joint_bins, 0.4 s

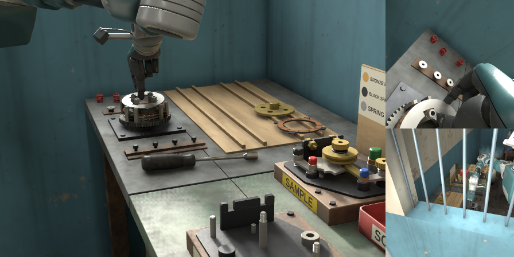R joints 75 67 -99 139 66 -37 0, 337 -58 73, 7 9 -99, 26 96 10, 7, tips 17 31 125, 17 59 126, 7 45 63, -10 43 56, -22 42 50. Torso joints 669. Base. Camera -208 -1208 411, 49 81 -33, 85 -52 -3

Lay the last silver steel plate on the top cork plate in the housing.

125 114 127 125 110 109 146 0 128 128 128 128 128 128 128 128 128 128 128 128 128 128 128 128 128 128 128
